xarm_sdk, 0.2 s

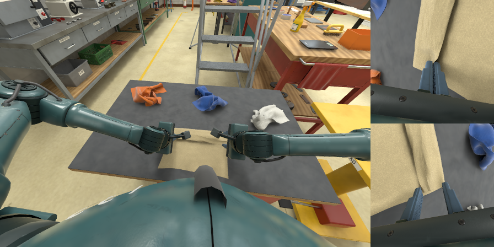R 435 -112 853, 60 14 -79, 79 -1 61, 37. L 444 104 821, 62 -13 -78, -78 1 -62, 2. Base. Head 7 49. Camera 107 10 1306, 65 8 -75, 13 -99 0
right.set_servo_cartesian([435.3, -111.6, 853.5, 142.3, -6.8, 94.4])
right.set_gripper_position(284)
left.set_servo_cartesian([444.1, 104.1, 821.0, -141.3, -5.6, -95.0])
left.set_gripper_position(15)
base.move(0.0, 0.0, 0.0)
head.move(7.2, 48.9)

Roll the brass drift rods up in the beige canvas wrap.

right.set_servo_cartesian([441.8, -106.1, 861.2, 148.9, -8.0, 94.1])
right.set_gripper_position(593)
left.set_servo_cartesian([444.2, 104.2, 820.9, -141.3, -5.6, -95.0])
left.set_gripper_position(0)
base.move(-0.2, -0.1, 0.0)
